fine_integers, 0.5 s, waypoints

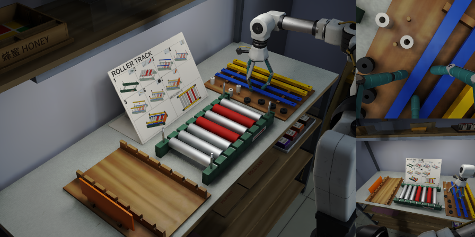R 580 -515 851, 0 1 -100, 0 -100 -1, 50, tips 0 -22 199, 31 18 200, -31 18 200. Base. Camera -110 835 1815, 51 -61 -61, -77 -64 -1
58048,-51507,85073,-31361,67,-10,4996,0,-2213,19945,3139,1812,19967,-3114,1759,19972,0,0,0

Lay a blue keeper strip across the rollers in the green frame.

58085,-51524,84642,-31358,62,-32,4374,0,-2013,20045,2839,1612,19967,-2714,1559,19972,1,-17,-1
